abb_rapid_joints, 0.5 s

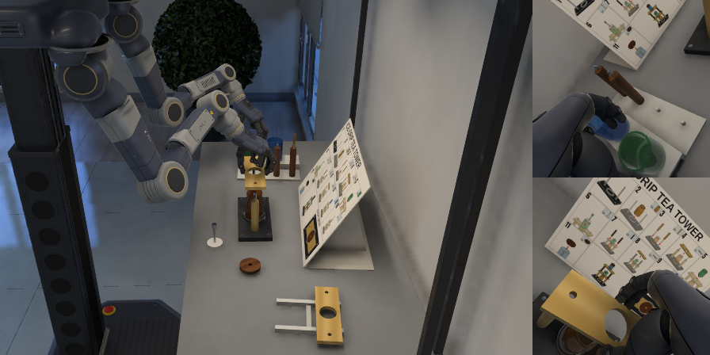R joints -4 29 -60 88 -8 -87 64, 448 61 182, 0 -1 -100, 100 -2 0, 52, tips 16 13 124, 24 80 125, 7 80 125, -10 43 56, -22 42 51. L joints 24 23 30 72 26 -87 -83, 447 412 112, 0 0 -100, -86 51 0, 68, tips 15 -5 124, 24 -88 125, 6 -88 125, -10 -40 66, -21 -39 59. Torso joints 673. Base. Camera 384 -1288 939, 6 86 -50, 100 -6 2
T_ROB_R: MoveAbsJ [-3.6,29.4,-59.5,87.9,-8.5,-86.7,63.6], vmax, fine, tool0;
T_ROB_R: g_MoveTo 52.1;
T_ROB_R: Set_thumb [15.5,13.2,124.5];
T_ROB_R: Set_index [24.1,80.3,125.3];
T_ROB_R: Set_middle [6.8,80.4,125.2];
T_ROB_R: Set_ring [-10.1,43.0,56.0];
T_ROB_R: Set_little [-21.8,41.5,50.8];
T_ROB_L: MoveAbsJ [24.0,22.8,30.1,72.2,25.5,-87.5,-83.0], vmax, fine, tool0;
T_ROB_L: g_MoveTo 68.0;
T_ROB_L: Set_thumb [15.2,-5.2,124.5];
T_ROB_L: Set_index [23.9,-88.0,125.2];
T_ROB_L: Set_middle [6.2,-88.4,125.2];
T_ROB_L: Set_ring [-10.2,-40.1,66.1];
T_ROB_L: Set_little [-21.2,-39.5,59.1];
Set_torso [672.7];
Set_base [0.0,0.0,0.0];

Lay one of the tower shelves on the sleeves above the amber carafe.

T_ROB_R: MoveAbsJ [-4.7,29.1,-59.7,85.7,-8.9,-84.7,64.6], vmax, fine, tool0;
T_ROB_R: g_MoveTo 37.3;
T_ROB_R: Set_thumb [16.6,39.2,119.4];
T_ROB_R: Set_index [23.0,67.3,123.3];
T_ROB_R: Set_middle [5.7,67.4,122.2];
T_ROB_R: Set_ring [-10.2,43.3,55.8];
T_ROB_R: Set_little [-21.2,40.8,51.5];
T_ROB_L: MoveAbsJ [24.0,22.8,30.1,72.2,25.5,-87.5,-83.1], vmax, fine, tool0;
T_ROB_L: Set_thumb [15.3,-5.2,124.5];
T_ROB_L: Set_index [23.9,-88.2,125.2];
T_ROB_L: Set_middle [6.1,-88.6,125.2];
T_ROB_L: Set_ring [-10.2,-40.0,66.1];
T_ROB_L: Set_little [-20.8,-39.5,59.1];
Set_base [0.1,-0.2,0.0];
